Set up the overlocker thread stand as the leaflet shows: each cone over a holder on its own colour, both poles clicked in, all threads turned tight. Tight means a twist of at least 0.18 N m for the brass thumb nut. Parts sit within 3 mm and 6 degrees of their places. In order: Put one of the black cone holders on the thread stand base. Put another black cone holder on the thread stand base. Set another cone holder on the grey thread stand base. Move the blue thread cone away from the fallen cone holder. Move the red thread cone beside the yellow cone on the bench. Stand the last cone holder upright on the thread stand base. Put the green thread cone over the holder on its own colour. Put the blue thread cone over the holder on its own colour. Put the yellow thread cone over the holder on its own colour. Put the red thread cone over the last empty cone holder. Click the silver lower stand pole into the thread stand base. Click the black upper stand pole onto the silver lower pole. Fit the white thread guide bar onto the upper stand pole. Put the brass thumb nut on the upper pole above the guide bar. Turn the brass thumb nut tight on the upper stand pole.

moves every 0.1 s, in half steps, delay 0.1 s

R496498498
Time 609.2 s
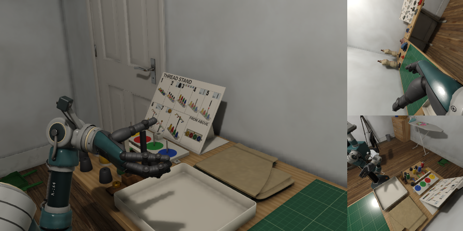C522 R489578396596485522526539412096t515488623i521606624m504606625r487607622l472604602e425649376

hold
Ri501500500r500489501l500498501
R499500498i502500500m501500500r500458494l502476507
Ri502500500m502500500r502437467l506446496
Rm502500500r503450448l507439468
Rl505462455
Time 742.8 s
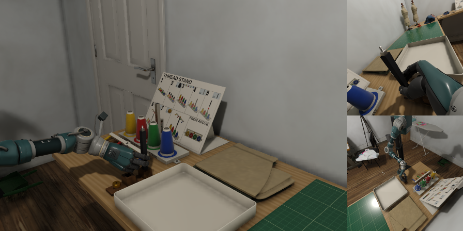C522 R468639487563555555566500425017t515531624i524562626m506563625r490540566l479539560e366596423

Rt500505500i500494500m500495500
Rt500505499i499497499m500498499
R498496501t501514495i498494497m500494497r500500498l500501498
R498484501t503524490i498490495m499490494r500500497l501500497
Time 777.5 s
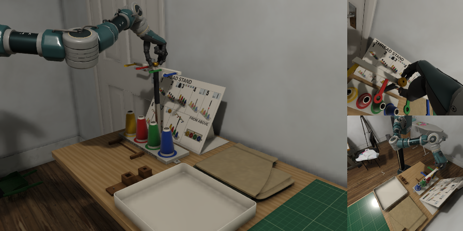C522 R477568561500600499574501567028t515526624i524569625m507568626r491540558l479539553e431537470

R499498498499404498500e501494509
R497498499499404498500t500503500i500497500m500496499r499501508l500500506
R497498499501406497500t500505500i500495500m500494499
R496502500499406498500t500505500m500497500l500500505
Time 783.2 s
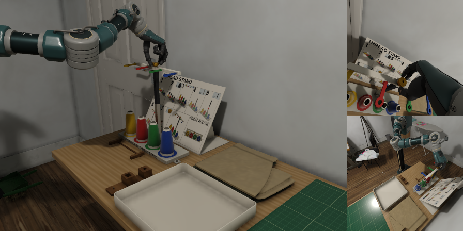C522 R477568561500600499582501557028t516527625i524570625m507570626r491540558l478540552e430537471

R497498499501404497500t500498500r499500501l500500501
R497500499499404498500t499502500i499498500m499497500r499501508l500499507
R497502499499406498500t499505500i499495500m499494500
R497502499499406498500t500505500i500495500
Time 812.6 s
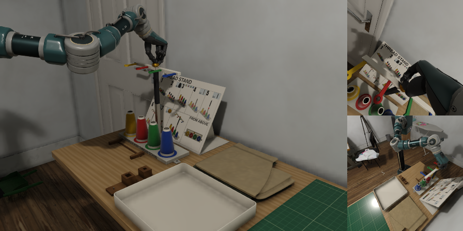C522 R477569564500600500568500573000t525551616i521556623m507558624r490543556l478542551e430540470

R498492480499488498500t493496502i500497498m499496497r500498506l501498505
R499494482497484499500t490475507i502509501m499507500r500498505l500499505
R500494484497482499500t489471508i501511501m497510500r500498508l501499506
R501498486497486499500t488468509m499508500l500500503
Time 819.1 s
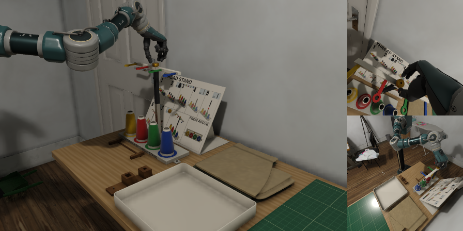C522 R477565561500600500579500562032t516525624i524570625m506573625r490540566l479539560e430538471

Ri500501500
hold
R499496498
hold
hold
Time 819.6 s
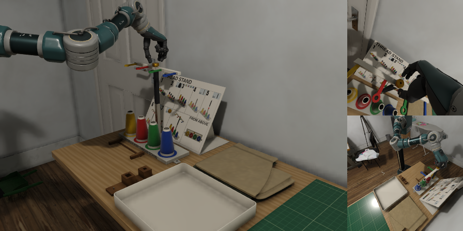C522 R478565561500600500579500562035t515522624i524572626m506572625r490540566l479539560e430538471

hold
R495508499
R495516499
R497516499
R497510499
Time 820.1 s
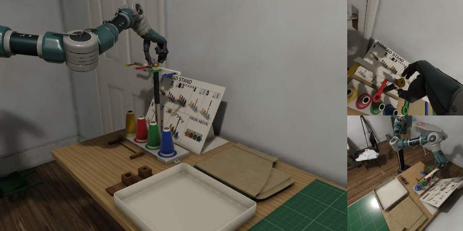C522 R477567561500600500579500562035t515522624i524572626m506572625r490540566l479539560e430539470

R496506498
hold
hold
hold
R496498500500494500500i500499500
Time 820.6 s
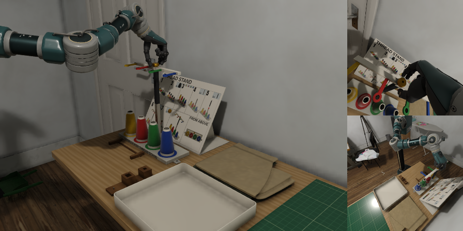C522 R478569561500600500579500562035t515522624i524572626m506572625r490540566l479539560e430539470

R496498500499482498500t501512498i499493499m500495499r500500498l500501499
R497498499499452498500t500501500i500498500m500498500r500500499l500501500
R498498497499422498500t500509499i500495499m500495499l500500499
R500498496499406498500t499496501i500501500m500500501r500500501l500500501
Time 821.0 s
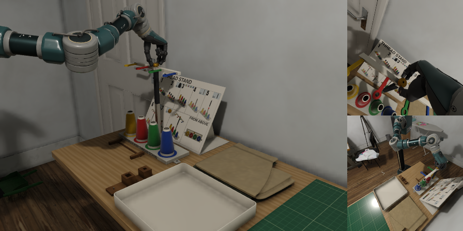C522 R477569561500600499567501574026t516528623i523568625m506569625r490540565l479539559e430539469

R499500498499402498500t499498501m500500501
R496500500499404498500t500502500i500497500m500499500l501500500
R496500500499406498500t501513497i499492499m500494498r500500497l500500497
R493500500501428497500t500499500i500498500m500499500r500499500l500499500
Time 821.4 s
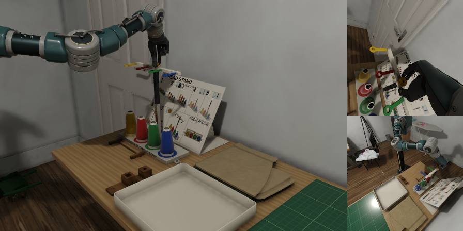C522 R478569561499600499504501600028t515526624i523569625m506568625r490540566l479539560e430539476

R492500498501464497500r500500501l500500501
Rt499495501m500502501
R497498495m500500501
Rt500504500i500495500m500495500
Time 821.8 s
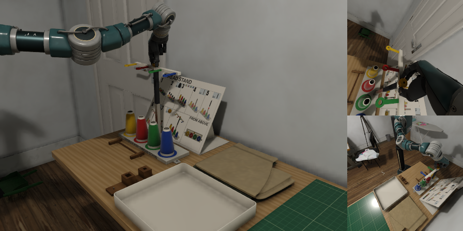C522 R477569561500600500471500596027t515526624i523567625m506568625r490540566l479539560e429536485

Rt500506500i500499500m500499500
Rt500506500m500500499
Rt500501500i500498500m500497499
Rt502521493i498486496m499486495r500500498l500500498
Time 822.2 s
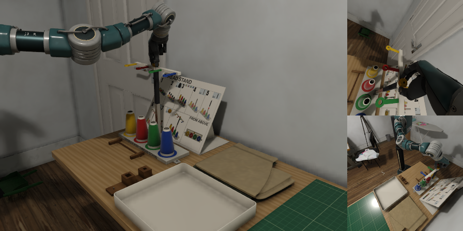C522 R478568561500600500472500596024t515528625i524567626m506567626r490540566l479539560e429536486

Rt505539480i497476491m499477489r500500497
Rt507549470i496471487m499473485r500500497l501500497
Rt507547471i496473488m499474486r500500497
R496496498500512500500t507547471i495472488m499473486r500500497l501501497
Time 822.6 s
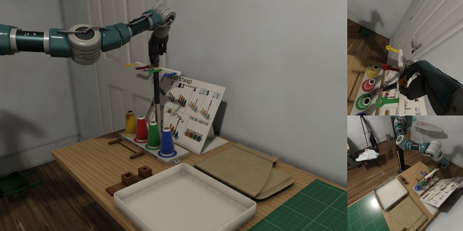C522 R478569561500600500472500596018t516531624i524564625m506565625r490540564l479539558e429536486

R496496498500532500500r500500497
R496496498502544499500r500500497l500500498
R496496498503548501500i493475488r500500497l500500498
R499494498503548501500e504502460
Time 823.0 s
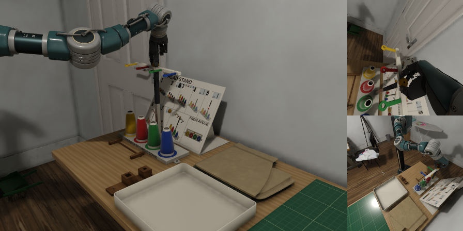C522 R477569561500600499490501599016t512532624i527561625m505565625r490540560l479540555e429539479

R499494498500548500500t513547471i493477489m499471484r500501498l500501498
R502494496500550500500
R503492498503550501500t518547471m499470484r500501498l500501498
R501492497502538499500
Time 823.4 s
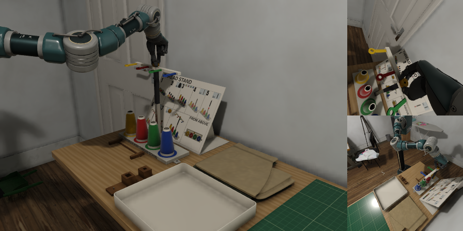C522 R477569561500600499524501597014t506533623i528558624m507566626r490541558l478541552e430539471

Rt520546471m498469483r499501499l500501499
hold
Rt523545471i491480490r499502500
Rt523545472i490479489m500471484r500501500
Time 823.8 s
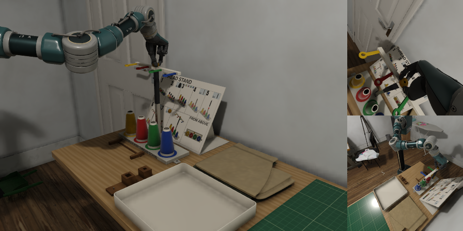C522 R477569561500600500539500592012t505534622i530557624m505566626r490542556l478542551e430539469

R501492497500496500500t512524491i495488495m501485494
R502492496499488498500t500501499i504495498m500501500r500499500
R501492497499482498500t499500500i503497499
R498494497499478498500t499500499i501498499m499502500
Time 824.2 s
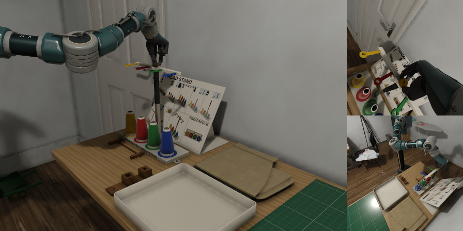C522 R477569561500600500535500594016t506533623i529561625m505565626r490542556l478542551e430539469

R496494498500478500500t499499500i500499499m500503500
R496496498500482500500t501497500i500501499m500504500r500500501l500499501
R496496498499488498500t505490501i499507500m501508500r500500502l500500503
R496496498499492498500t507486501i495515500m501512499r500499506l501498505
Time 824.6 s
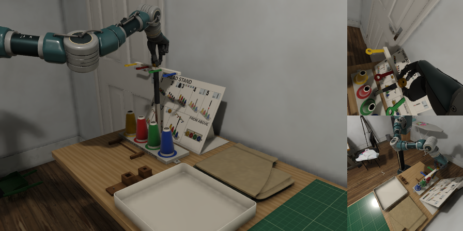C522 R478568561500600500521500598020t505531622i531563624m504569626r490541557l478542551e430539471

R495486499500496500500t507489501i492516500m501508499r500499504l500499503
R491472496t505494501i495508501m501503500l501498504
R481458488501504502500i497501501m501498500r500500502l501499504
R469452474503512505500l501499503
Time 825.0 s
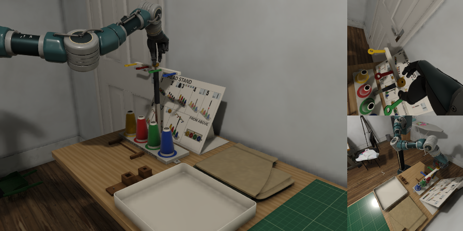C522 R477566561500600500517500599046t513517624i524579625m506579625r490540561l478540556e430539472

R457456463506522510500i500498500r500500502
R450466455506530515500i500499500r500500502l500500501
R447478454507532517500t501501500r500500502e493478418
R446488455510532517500r500500502
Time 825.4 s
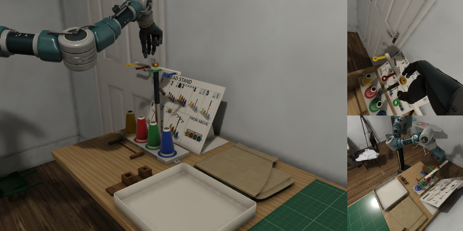C522 R470557554494600503532499595045t514517624i524577625m506577625r490540564l479539559e430536461

R445494454510532517500
R445498454508532518500
R451500460506530515500
R460500468505524513500
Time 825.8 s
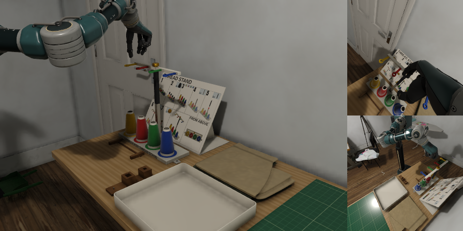C522 R458556544484598512554498584044t515517624i524576625m506577625r490540566l478539559e427529442

R472500480502514508500
hold
hold
hold
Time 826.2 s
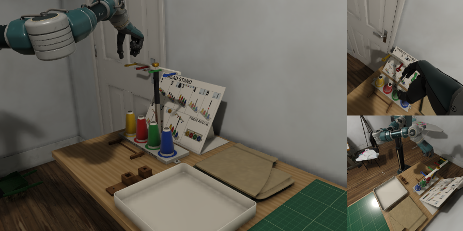C522 R453556540481597516564500577044t515517624i524576625m506577625r490540566l478539559e425525435

hold
hold
hold
hold
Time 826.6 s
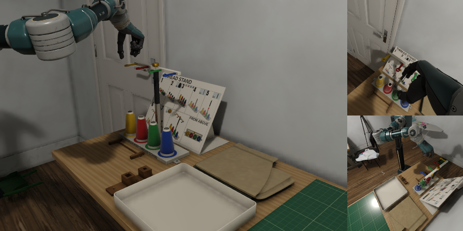C522 R453556540480597516563500577044t515517624i524576625m506577625r490540566l478539559e425525435

hold
hold
hold
hold
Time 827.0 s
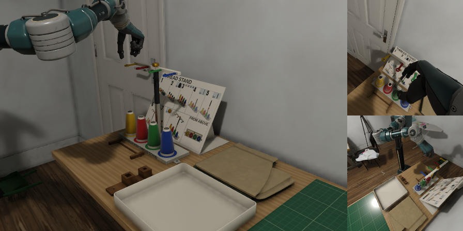C522 R453556540480597516563500577044t515517624i524576625m506577625r490540566l478539559e425525435

hold
hold
hold
hold
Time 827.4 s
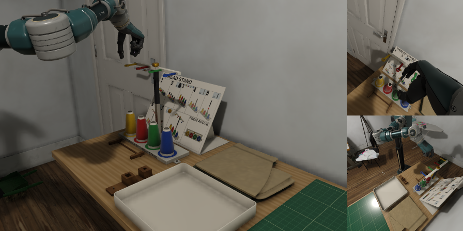C522 R453556540480597516563500577044t515517624i524576625m506577625r490540566l478539559e425525435

done
